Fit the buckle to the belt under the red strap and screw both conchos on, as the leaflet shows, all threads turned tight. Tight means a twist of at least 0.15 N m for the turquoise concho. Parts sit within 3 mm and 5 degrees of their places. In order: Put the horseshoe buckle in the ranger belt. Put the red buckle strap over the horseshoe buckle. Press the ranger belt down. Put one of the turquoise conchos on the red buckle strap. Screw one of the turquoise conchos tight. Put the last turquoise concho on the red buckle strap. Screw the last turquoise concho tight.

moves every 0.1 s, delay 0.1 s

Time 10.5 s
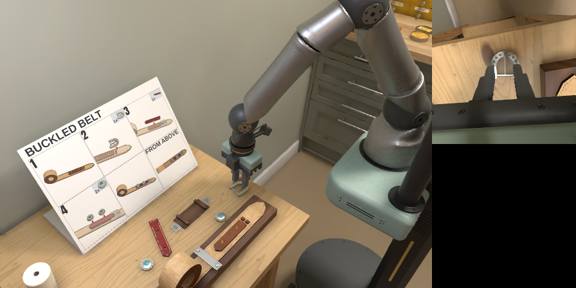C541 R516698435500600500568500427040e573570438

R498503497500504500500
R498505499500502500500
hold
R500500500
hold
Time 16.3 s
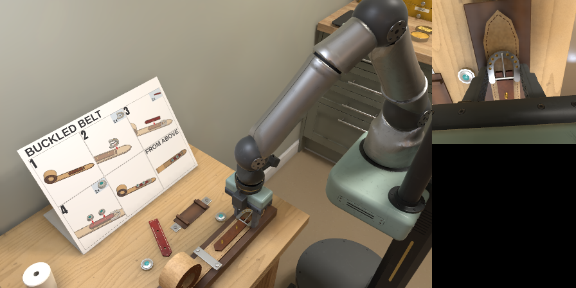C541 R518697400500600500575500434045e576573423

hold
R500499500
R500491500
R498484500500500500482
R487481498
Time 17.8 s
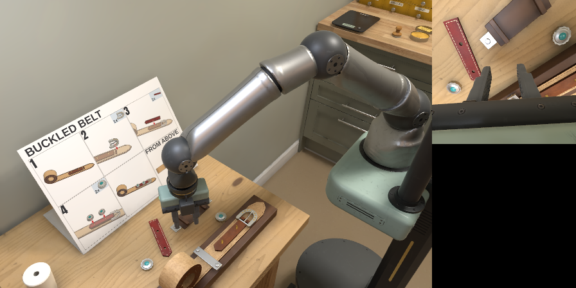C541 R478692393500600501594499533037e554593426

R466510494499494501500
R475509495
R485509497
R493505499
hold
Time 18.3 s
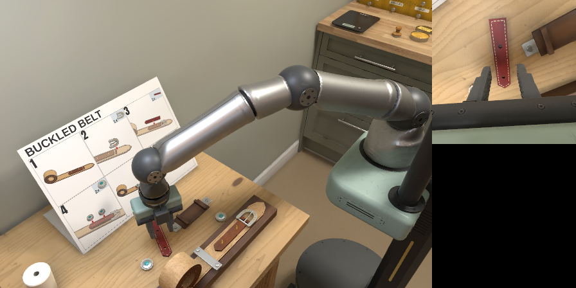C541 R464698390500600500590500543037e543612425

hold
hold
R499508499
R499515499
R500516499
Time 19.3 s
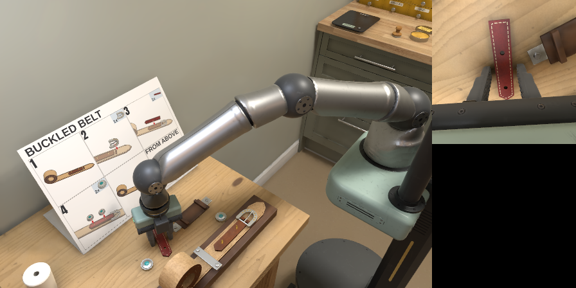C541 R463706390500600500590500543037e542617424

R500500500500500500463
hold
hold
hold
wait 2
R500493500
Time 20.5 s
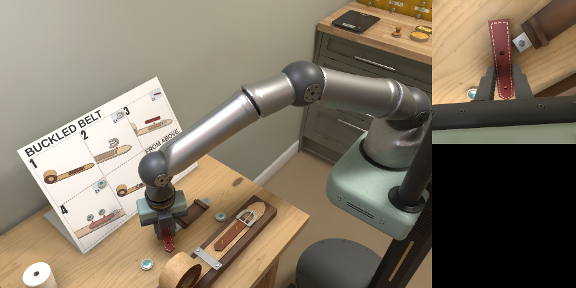C541 R469698390499600500597501524024e546606424

R541484497501538499500e531463489
R541486497501538499500e533466488
R542487497500537499500e533469490
R542490498500535499500
R539495497500524500500
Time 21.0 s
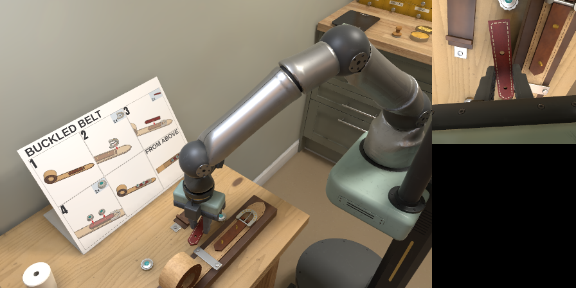C541 R491690388500600500588500453024e563585419

R532500497500510500500
R521506499500503499500
R512509499
R505507499
hold
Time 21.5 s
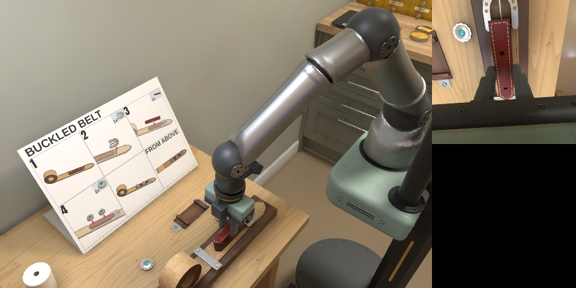C541 R507691387500600500575500434024e573578418

R500500500
hold
R500500500
R500503500
R500505500
R500506500
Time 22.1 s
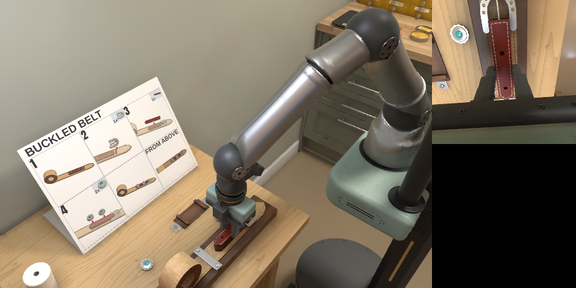C541 R507692387500600500576500435024e572578417

R500506500
R500506500
R500506501
R500506501
R500504500
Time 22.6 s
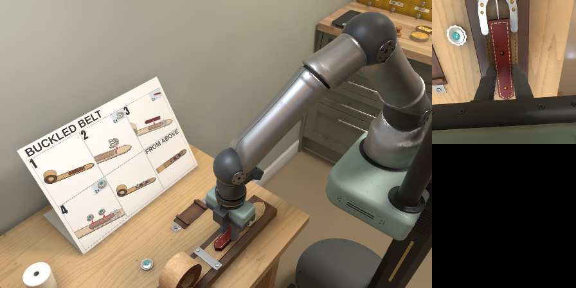C541 R507695387500600500576500435024e571580417

R500502499
hold
hold
R500501500500500500510
hold
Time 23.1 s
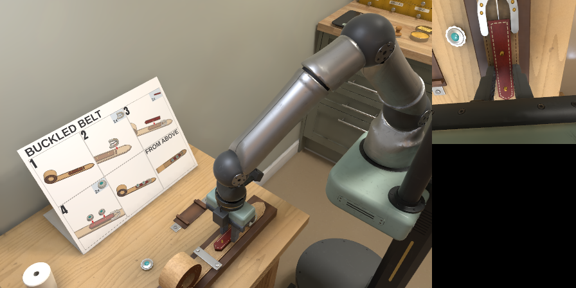C541 R507696387500600500576500434026e571580417

hold
hold
R500495500
R500487500
R499483504500490500509
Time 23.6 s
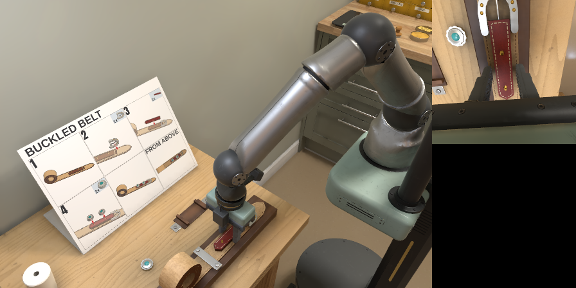C541 R507695387500600500576500434034e571580417

R497486512500473500500
R495491521500460500500
R494496526500453500500
R493501527500450500500e492497524
R493505527500449500500
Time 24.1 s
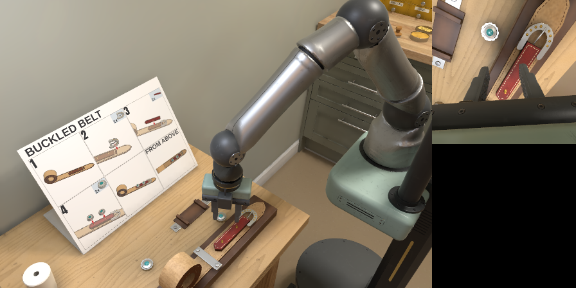C541 R504689397500600500600500494043e570576427

R494510524500452500500
R495514520500457500500
R497514512500465500500
R499512506500475500500
R500508502500485500500
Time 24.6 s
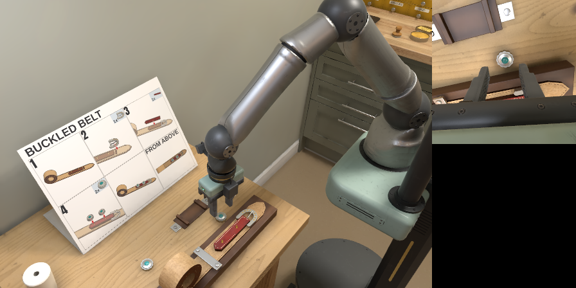C541 R502696407500600500573500568043e563578438

hold
R500501501
hold
hold
R500502500500504500500
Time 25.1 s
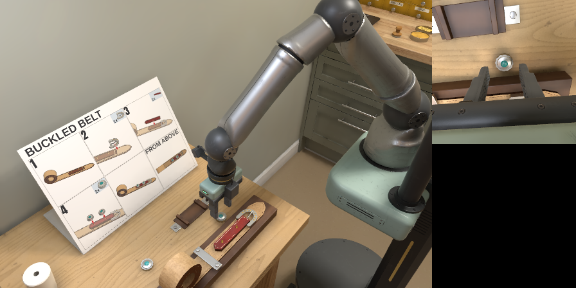C541 R502697408500600500567500574043e562579440

R500504500500508500500
R500505500500510500500
R500505501500509500500
R500508501500505500500
R500512500
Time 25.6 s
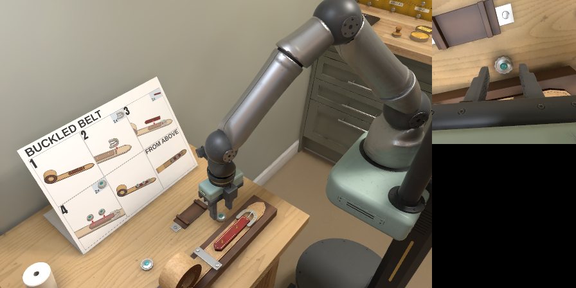C541 R502700408500600500577500564043e561580438

R500512500
R500510500
R500507500
R500504500
R500501500
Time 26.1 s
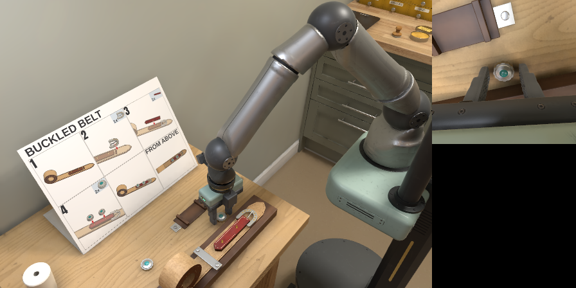C541 R502705408500600500577500564043e559582438

hold
R500500500500500500460
R500500500500500500460
R500500500500500500470
hold
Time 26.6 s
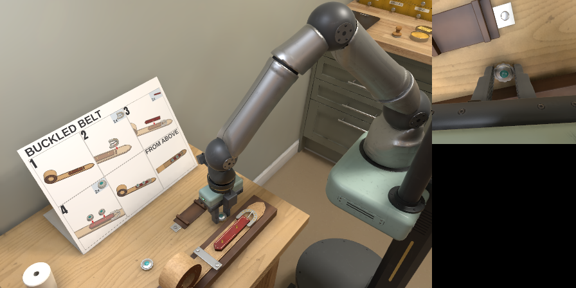C541 R502705408500600500577500564029e559583438

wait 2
R500492500e505495497
R500484499500499500500
R501474498500494500500
R501469498500486500500
R503469495500470500500
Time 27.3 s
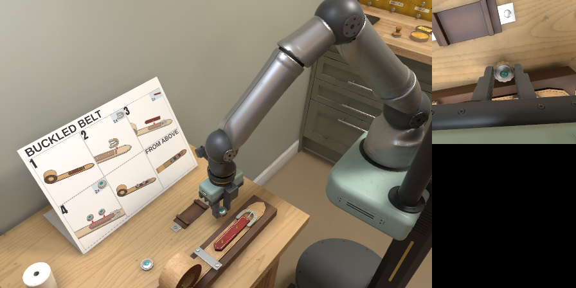C541 R502696408500600500572500569029e562579438

R505474492500455500500
R508481487500449500500
R511487483500448500500
R512495480500448500500e500500504
R512503480500449500500e496504501
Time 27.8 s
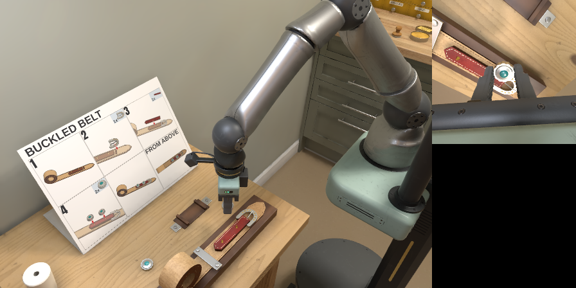C541 R506685401500600500492500600029e566574445

R512509481500453499500e488510509
R509511486500460499500e481515519
R505510491499470500500e480517522
R503508495499480500500e482517522
R501505498500490500500e488512514
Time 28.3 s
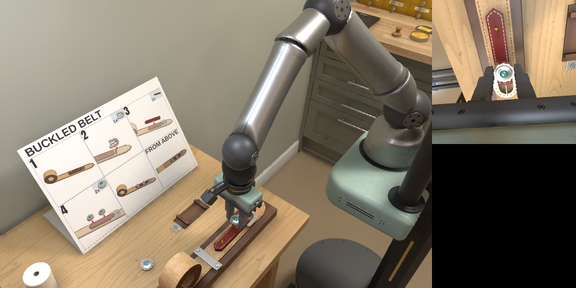C541 R511690393500600500425500567029e559580451

R500502500500497500500
hold
hold
R500503499
R501506499e495506503
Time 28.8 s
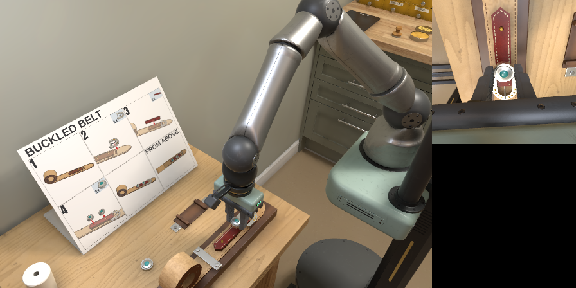C541 R511691393500600500422500562029e556583455

R500506500e494508506
R500505501e495506506
R500504500e495505505
R500503500e496505504
Re498503503
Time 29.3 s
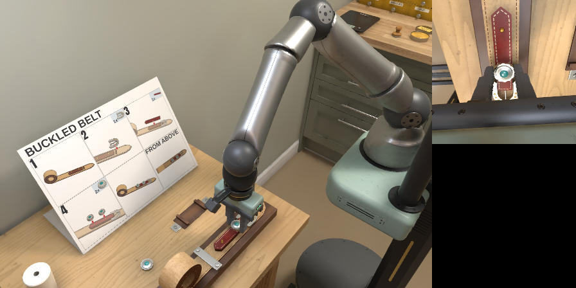C541 R512694393500600500422500562029e553587457

hold
hold
R500501500500507500500
R500501500500518500500
R500501500500534500500
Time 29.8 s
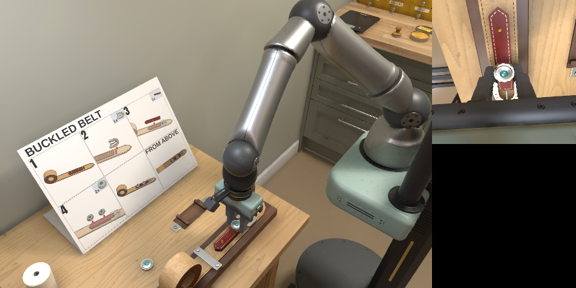C541 R512694393500600500427500569029e553587457

R500501500500547500500
R500501500500553500500
R500501500500554500500
R500501500500554500500
R500501500500554500500
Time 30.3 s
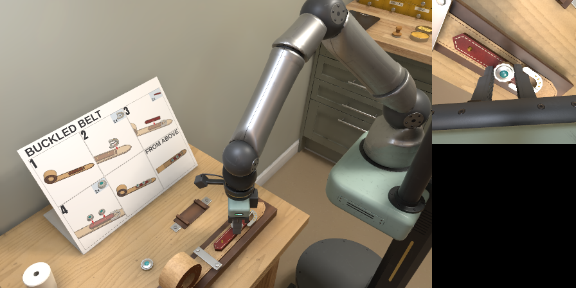C541 R512694393500600500512500599029e557582450

R500501500500553500500
R500501500500553500500
R500501500500554500500
R500501500500554500500
R500501500500554500500
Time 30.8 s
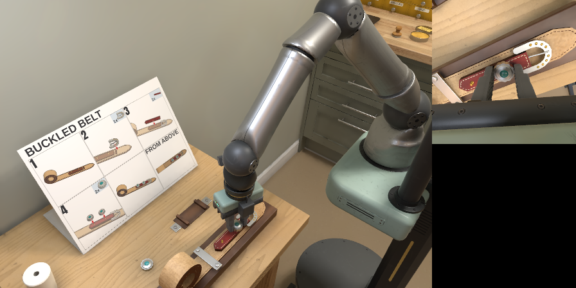C541 R512694393500600500592500539029e562578441

R500501500500554500500
R500501500500554500500
R500501500500554500500e510497481
R500501500500554499500
R500501500500553499500
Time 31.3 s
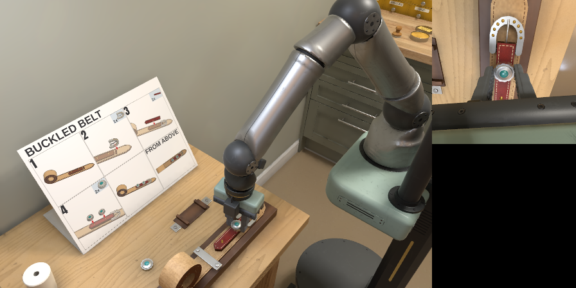C541 R512694393500600500580500440029e568576432

R500501500500553500500
R500501500500554500500
R500501500500554500500
R500501500500553500500
R500501500500554500500
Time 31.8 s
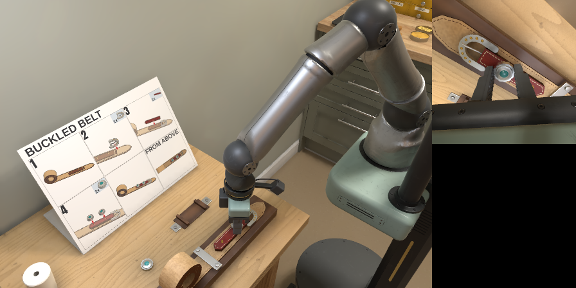C541 R512694393500600500488500401029e572575424

R500501500500554500500
R500501500500554500500
R500501500500554500500
R500501500500553500500e509504481
R500500500500553500500
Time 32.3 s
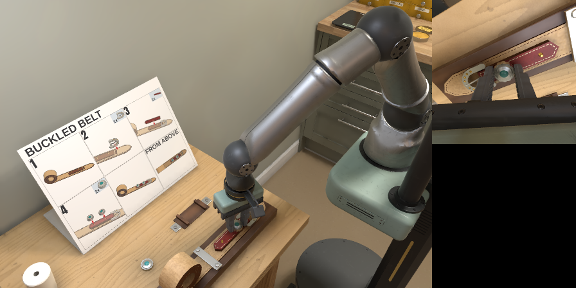C541 R512694393500600500408500461029e577576415

R500500500500554500500
R500500500500554500500
R500500500500554500500
R500500500500550500500
R500500500500530500500
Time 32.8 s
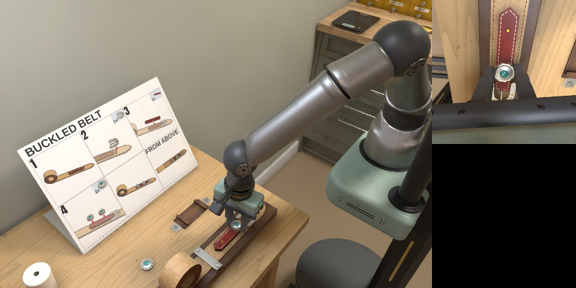C541 R512694393500600500420500559029e582579405

hold
R500500500500501500500
hold
R500500500500500500510
hold
hold
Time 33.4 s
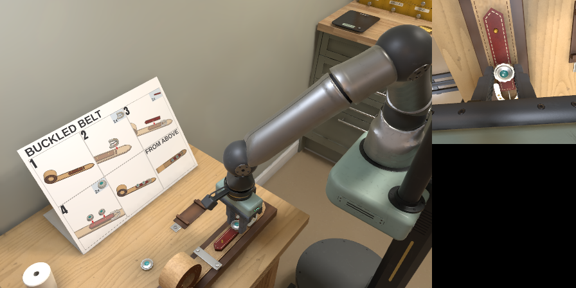C541 R511694393500600500431500572029e583580403

hold
R500500500500496500500
R501501500500477500500
R500500500500457500500
R500500501500448500500
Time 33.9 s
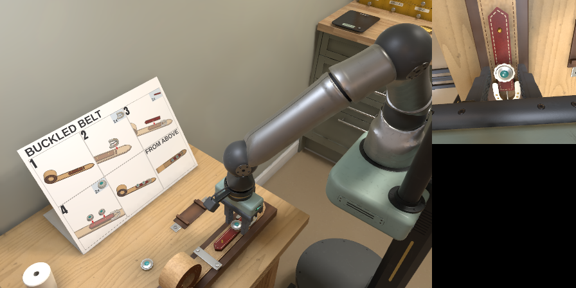C541 R512694392500600500420500561039e582579405

R500500500500446500500
R500500500500446500500e493497514
R500499500500447500500
R500500500500446500500
R500500501500446500500
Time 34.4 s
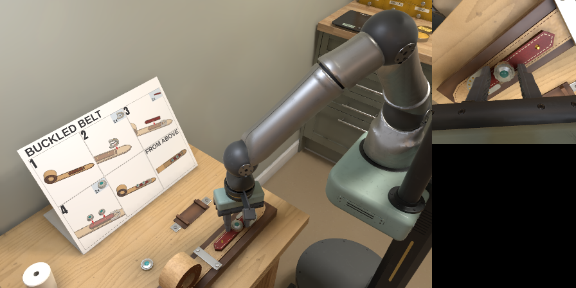C541 R512694393500600500407500463039e578577413

R500500500500447500500
R500500500500447499500
R500500500500446499500
R500500500500446500500
R500500500500447500500
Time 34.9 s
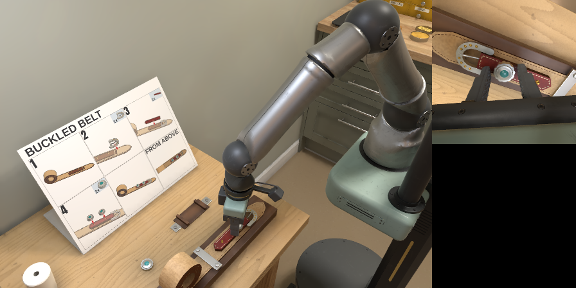C541 R512694393500600500486500401039e573576423

R500500500500447500500
R500500500500446500500
R500500500500446500500
R500500500500446500500e493501513
R500500500500447500500
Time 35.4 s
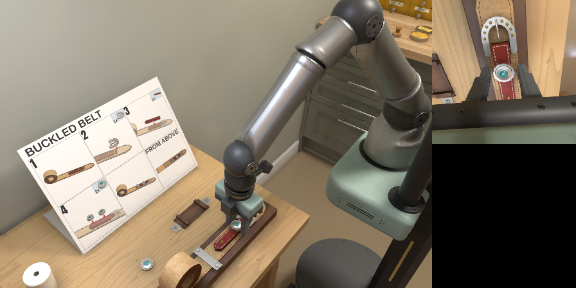C541 R512694393500600500579500439039e568576432

R500500500500447500500
R499500500500446500500
R500500500500446500500
R500500500500446500500
R500500500500447500500
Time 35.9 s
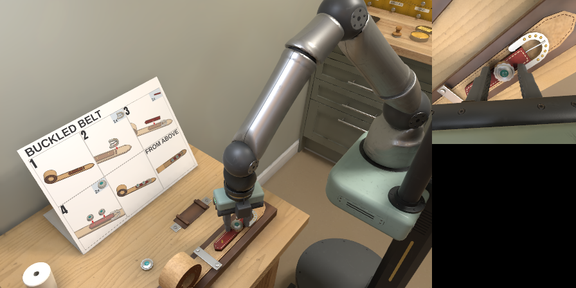C541 R512694393500600500593500538039e563578440

R500501500500447500500
R500501500500446500500
R500500500500446500500
R500500500500447500500e492507514
R500500500500447500500
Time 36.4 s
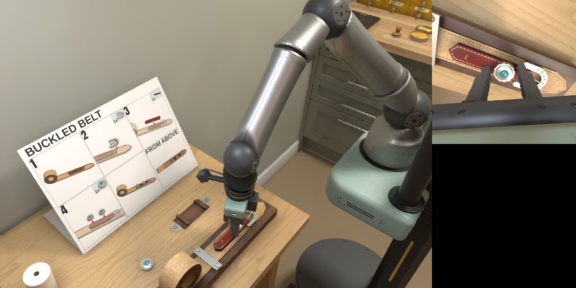C541 R512694393500600500514500599039e558582449

R500500500500446500500
R500500501500450499500
R500500500500470499500
R500500500500490500500
hold
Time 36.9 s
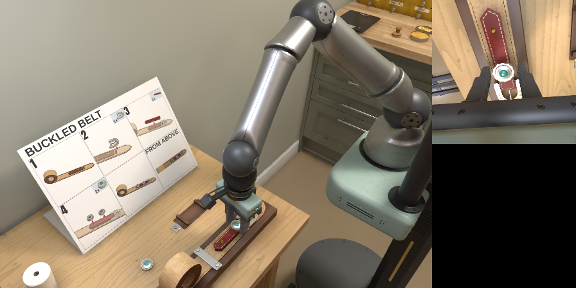C541 R511694393500600500432500573039e553587457

R500500500500500500461
hold
hold
hold
R500500500500504500500
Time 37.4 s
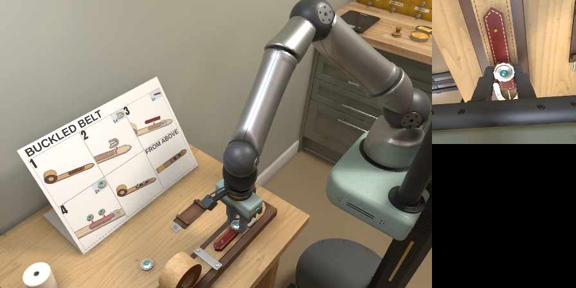C541 R512694393500600500431500572029e553587457

R500500500500524500500
R500501500500544500500
R500501500500552500500
R500500500500554500500
R500500500500554500500
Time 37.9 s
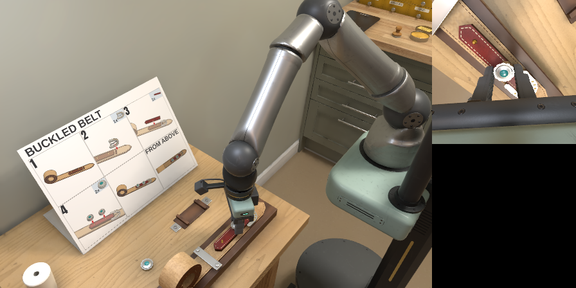C541 R512694393500600500491500600029e556583452

R500500500500554500500
R500500500500553500500
R500500500500553500500
R500500500501554500500
R500500500501554500500
